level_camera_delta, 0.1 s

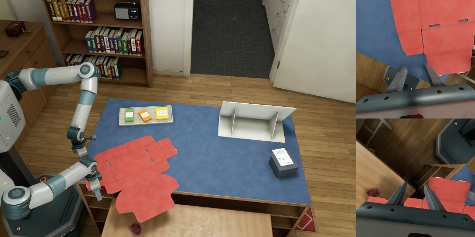R -424 1417 815, 0 100 0, -46 0 89, 59. L -529 1416 1016, 0 100 1, 46 1 -89, 59. Base. Camera 1429, 0 72 70, 100 -1 0

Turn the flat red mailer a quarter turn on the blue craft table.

R503501487500490500501 L489500476499490500501 B500500500
